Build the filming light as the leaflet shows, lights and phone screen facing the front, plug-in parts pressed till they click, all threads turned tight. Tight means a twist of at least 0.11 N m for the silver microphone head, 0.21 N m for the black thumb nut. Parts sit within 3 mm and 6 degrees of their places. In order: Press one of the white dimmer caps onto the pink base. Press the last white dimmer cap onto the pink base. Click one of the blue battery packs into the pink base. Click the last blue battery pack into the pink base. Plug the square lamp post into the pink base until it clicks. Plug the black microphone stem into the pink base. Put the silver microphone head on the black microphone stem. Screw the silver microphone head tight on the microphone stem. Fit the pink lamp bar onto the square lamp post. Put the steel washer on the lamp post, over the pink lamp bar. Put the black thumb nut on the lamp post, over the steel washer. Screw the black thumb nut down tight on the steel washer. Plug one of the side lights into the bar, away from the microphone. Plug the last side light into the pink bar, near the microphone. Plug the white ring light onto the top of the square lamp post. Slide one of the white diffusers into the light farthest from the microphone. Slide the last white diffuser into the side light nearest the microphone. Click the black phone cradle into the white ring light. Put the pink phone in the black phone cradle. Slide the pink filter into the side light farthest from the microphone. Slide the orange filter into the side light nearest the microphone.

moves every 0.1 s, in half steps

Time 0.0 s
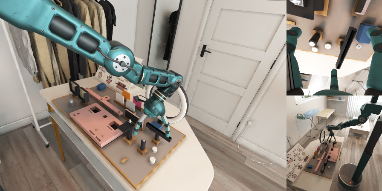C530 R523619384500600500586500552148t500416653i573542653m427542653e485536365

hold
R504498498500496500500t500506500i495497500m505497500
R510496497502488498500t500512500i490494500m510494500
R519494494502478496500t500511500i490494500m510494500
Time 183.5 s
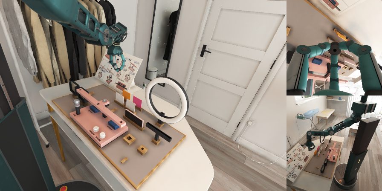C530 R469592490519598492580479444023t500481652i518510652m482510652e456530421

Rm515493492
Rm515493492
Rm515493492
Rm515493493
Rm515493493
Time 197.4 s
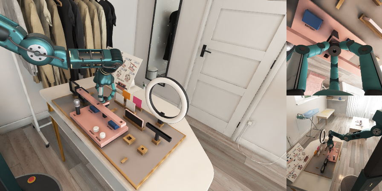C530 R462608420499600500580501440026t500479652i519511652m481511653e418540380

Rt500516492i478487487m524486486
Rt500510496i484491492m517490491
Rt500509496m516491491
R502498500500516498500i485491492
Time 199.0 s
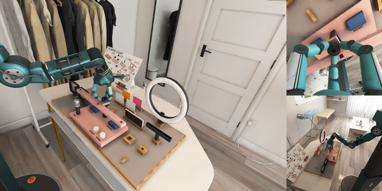C530 R463608420501600499485499401029t500477652i520511652m480512652e401558373

R500500502500388502500
R498498502500388502500t500498501i497498501m503498500
R500498500502390502500
R500498500502424502500t500499501i499500500m501499500
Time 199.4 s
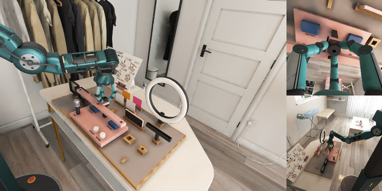C530 R462608420500600499564499423029t500475652i519511653m481511653e415545378

R500498500500510500500t500509497i491495495m510495495
R500500500500582500500t500517493i481489489m520489489
R498500498500608500500t500523488i474485482m528484481
R498498500500612500500t500521489m528484481
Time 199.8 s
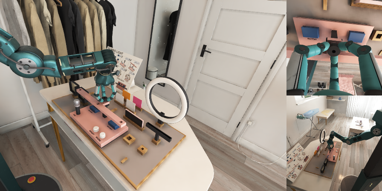C530 R463609420500600499531499405023t500480651i516509651m483510652e409552375

R498498500500612498500i476486484m527484482
R498498500500610498500t500512495i485491492m517490491
R496498500500610498500t500502499i497498499m503498499
R498498502500576498500t500499500i501500500m499500500
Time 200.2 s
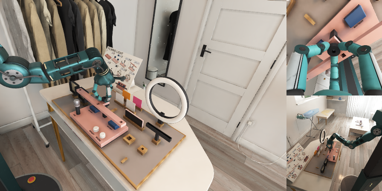C530 R462609420499600500450499414024t500479651i516509651m482510652e397561373

R498498502500490498500t500499500i501501500m499501500
R498500502500420498500t500498500i501501500m499501500
R500500500500394500500
R502498500500390500500i500500499m499501500
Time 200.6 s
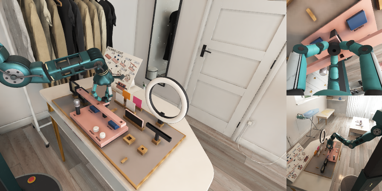C530 R462609420500600499486499401029t500477652i519511652m481511652e401558373

R504498500502388500500t500501500
R502500502500390500500t500502501i501501501m502499500
R502500500500390500500t500503501i502501501
R500498500500424502500t500501500i500500501m502499499
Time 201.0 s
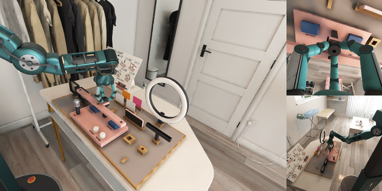C530 R462609420501600500564499423028t500478652i520512652m481511652e414546378

R500498500500510502500t500508496i488493494m513493494
R500500500500582500500t500516491i478487487m522487486
R498498498500608500500t500514493i481489489m521488488
R498498500500610500500t500516492i480488488m523487486
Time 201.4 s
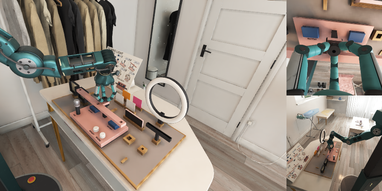C530 R462609420499600499531499405023t500480651i517510651m483510651e409552375

R498498500500612498500t500518491i477487486m524486484
R498498500500612498500t500511495i486492493m515491492
R498496500500612498500t500502499i498499499m503498499
R498496502500576498500t500499500i501500500m499500500
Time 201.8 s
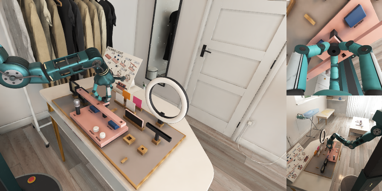C530 R462609420499600500449499414024t500479651i517510651m483510652e397561373

R500498502500490498500t500499500i501501500m499501500
R500498500500420498500t500498500i501501500m498501500
R500500500500394498500
R502500500500388500500
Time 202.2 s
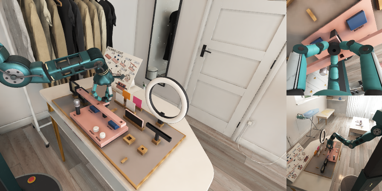C530 R462608420500600499486499401029t500477651i520511651m481511652e401558373

R502500500500388500500
R502498500500390500500t500502501i498499501m503499501
R502498500500390502500i500500501
R500498500502424502500t500503501i502501501
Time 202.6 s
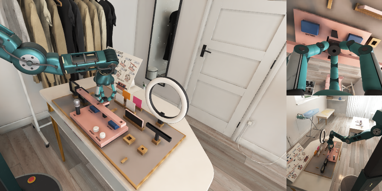C530 R462608420500600499565499424028t500478652i519511652m481511653e414545378

R500498500500510500500t500505498i493496497m508495496
R502500500498582500500t500512493i482490490m519489488
R500500500500608500500t500514492i481489489m520488487
R500498500502612498500t500514493i482489490m520488488
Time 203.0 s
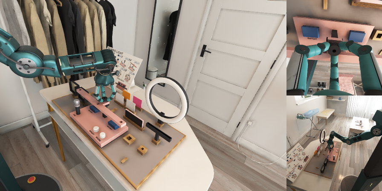C530 R462609420499600499531499405023t500480651i517510651m483510652e409552375

R500498500500610498500t500517491i478487486m523486485
R500498500500610500500t500511495i486492493m515491492
R500496500500610498500t500502499i498499499m503498499
R500496500500576498500t500499500i501500500m499500500
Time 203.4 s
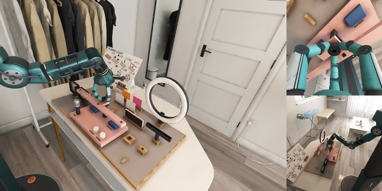C530 R462609420499600499449499414024t500480651i517510651m482510652e397561373

R500498500500490500500t500498500i501501500m499501500
R500498500500420500500t500498500i501501500m499501500
R500500498500392500500
R500502500500388500500i501500499m499501499
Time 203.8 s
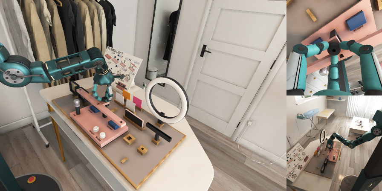C530 R462608420500600499486499401029t500477651i519511652m481511652e401558373

R500502500502390502500
R500500502502390502500t500498501i498499501m502499500
R502498500500390502500i499499502
R500498500500406502500i498499501
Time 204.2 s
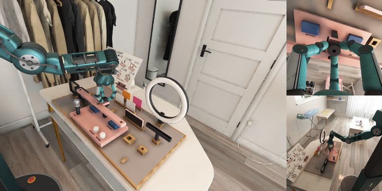C530 R462609420500600499564499423029t500475652i519511652m481511652e415545378

R498498502502450502500t500503499i497498499m503498499
Rt500513495i486492492m514492492
R500498500t500521491i476486485m524486485
Rt500520490i473485482m528484482
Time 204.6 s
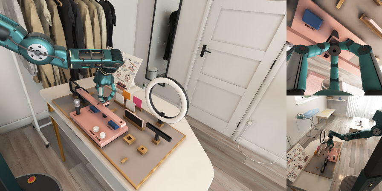C530 R462609420499600500580501440023t500481651i517510651m483510651e418540380

Rt500515493i477487486m523487486
R502496500500500498500i477487485
R504496502i476486485
R504494502t500517491i474485483m525486484
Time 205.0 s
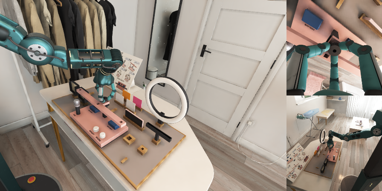C530 R462609420500600500580500439023t500481651i517510651m483510651e418540380

Rm526486483
Rm526486483
Rm525486483
R504494502500502498500
R504496502500538498500
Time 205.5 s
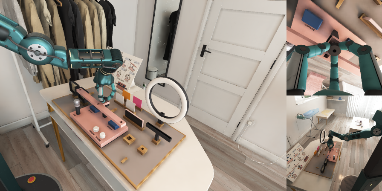C530 R462609420500600500577500436022t500481651i517510651m483510651e418540380

R504496502500582498500
R504494500500604498500
R504494500500610500500i474486483m526486483
R504496500500612498500
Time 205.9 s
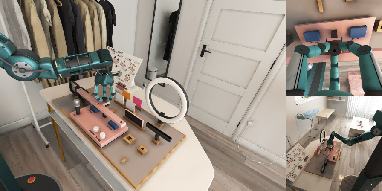C530 R462609420499600499510499401022t500481651i517510651m483510651e407553374

R502496500500612498500t500515492i477488486m523488486
R502494500500610498500t500506497i490495495m510495495
R502494500500604498500t500499500i500500501m499500500
R502496500500536496500t500499500i501500500
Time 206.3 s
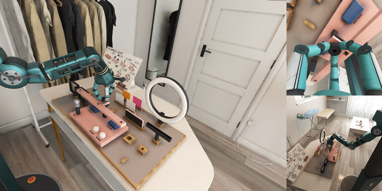C530 R463608420499600500440499420026t500480651i519511653m481511652e397561373

R500496500500448498500t500498500i501501499m499500499
R498500498500400500500t500498500i501501499m500500499
R500502498500388502500m500500499
R500502500500388502500
